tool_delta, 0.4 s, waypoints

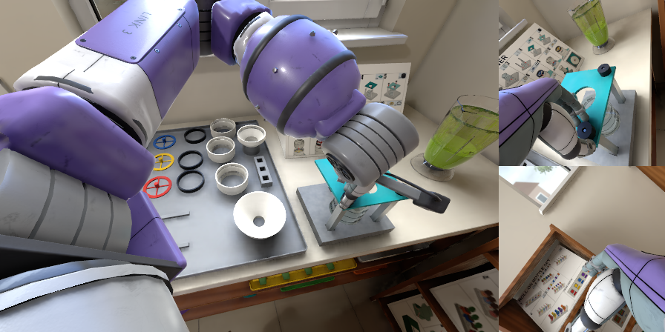R 331 407 -212, 61 0 79, 79 0 -61, 96, tips 15 -12 123, 21 106 124, 4 106 125, -13 107 122. L 204 336 235, 0 100 -1, -62 0 -78, 29, tips 16 -25 125, 23 -69 126, 6 -69 125, -10 -40 66. Base. Head 50 46. Camera 501, 0 72 69, 100 0 0

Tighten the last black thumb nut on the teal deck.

R500500500t500500500i500500500m500500500r500500500 L500500499502499423501t500501500m500500500r499500500 B500500500
